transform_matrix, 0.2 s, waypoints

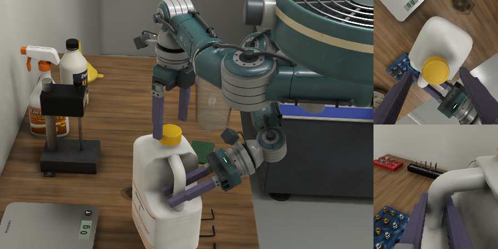R 362 71 1113, 87 32 -37, 34 -94 0, 24. L 370 -2 1237, 0 2 -100, -57 -82 -2, 75. Camera 384 971 1905, -4 -82 -57, -100 1 6
right matrix: 0.351 0.344 0.871 0.362 0.128 -0.939 0.320 0.071 0.928 -0.001 -0.373 1.113; gripper: 0.024
left matrix: 0.823 -0.568 -0.002 0.370 -0.568 -0.823 0.024 -0.002 -0.015 -0.018 -1.000 1.237; gripper: 0.075

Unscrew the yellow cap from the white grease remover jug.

right matrix: 0.344 0.344 0.873 0.362 0.143 -0.939 0.313 0.070 0.928 0.017 -0.373 1.114; gripper: 0.000
left matrix: 0.823 -0.568 -0.004 0.371 -0.568 -0.823 0.030 -0.002 -0.020 -0.022 -1.000 1.220; gripper: 0.068
